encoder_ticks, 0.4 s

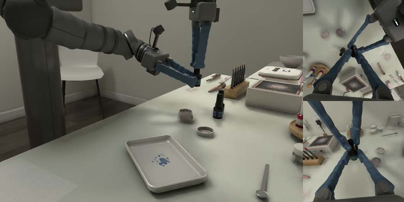R joints 56 9 -97 90 15 -100 130, 621 50 98, 94 0 -34, 0 -100 0, 26. L joints 86 13 -96 65 119 -99 118, 629 50 149, 0 0 -100, -58 81 0, 12. Camera 857 -649 264, -45 84 -31, 88 48 2
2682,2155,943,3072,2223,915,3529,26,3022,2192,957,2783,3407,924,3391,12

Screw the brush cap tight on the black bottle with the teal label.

2682,2155,942,3072,2223,915,3528,0,2974,2192,1047,2785,3359,852,2762,0
